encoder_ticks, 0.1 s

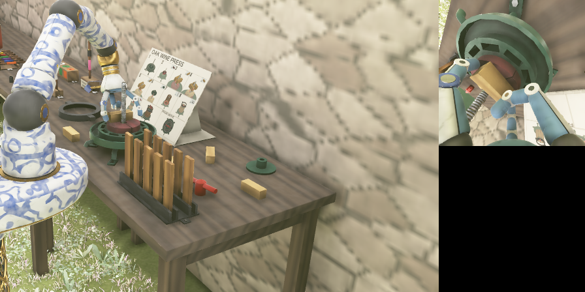R joints -45 46 -4 77 -16 75 24, 467 273 108, -2 -42 -91, 90 38 -19, 92, tips 0 -69 146, -18 -10 95, -63 36 147. Torso joints 537. Base. Camera -350 -1331 764, 58 72 -39, 80 -60 8
1537,2576,2008,2925,1869,2903,2317,92,0,-69,146,-18,-10,95,-63,36,147,537,0,0,2048

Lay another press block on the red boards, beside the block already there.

1537,2573,2008,2923,1869,2907,2316,92,0,-69,147,-18,-10,96,-63,36,147,537,0,0,2048
